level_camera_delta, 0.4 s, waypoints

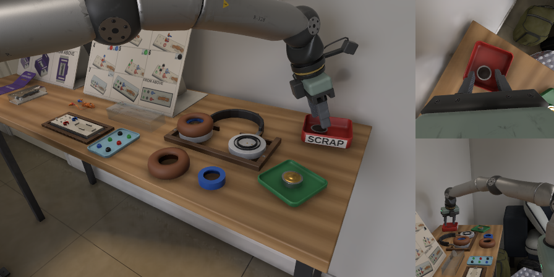R 253 324 597, 34 94 2, 6 0 -100, 46. Camera 374, -3 53 85, 100 6 0

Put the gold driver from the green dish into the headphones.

R460470440501506512516
